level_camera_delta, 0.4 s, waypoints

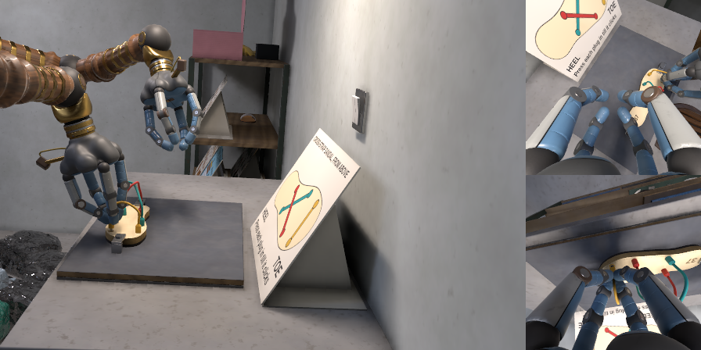R -297 391 1186, 34 94 3, 75 -29 59, 2, tips 0 -13 178, 13 0 178, 1 9 180, -8 -2 182. L -185 256 1372, 31 81 -50, -29 -42 -86, 29, tips 0 24 179, 25 0 179, 0 -24 179, -24 0 179. Camera 468, 2 23 97, 100 -7 0

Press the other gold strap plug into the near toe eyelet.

R501509500498500520498t500503499i493500496m499489494r511502494 L500500500500500500501t500500500i500500500m500500500r500500500
